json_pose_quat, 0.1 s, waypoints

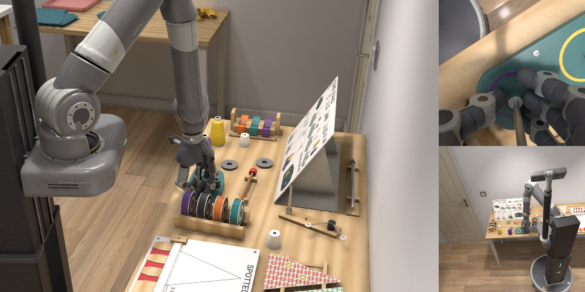R 341 250 43, 4 4 -100, 71 70 6, 19, tips 0 -19 176, 30 14 178, 0 24 178, -30 14 178. Base. Camera 418 -1145 1010, 0 86 -51, 100 1 1
{"arm": {"position": [0.341, 0.250, 0.043], "rotation": [0.012, 0.386, 0.922, 0.026], "gripper": 0.019, "thumb": [0.000, -0.019, 0.176], "index": [0.030, 0.014, 0.178], "middle": [0.000, 0.024, 0.178], "ring": [-0.030, 0.014, 0.178]}, "base": [0.000, 0.000, 0.000]}

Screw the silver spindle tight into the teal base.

{"arm": {"position": [0.341, 0.250, 0.041], "rotation": [0.012, 0.393, 0.919, 0.026], "gripper": 0.014, "thumb": [0.000, -0.013, 0.176], "index": [0.030, 0.007, 0.178], "ring": [-0.030, 0.007, 0.178]}, "base": [0.000, 0.000, 0.001]}
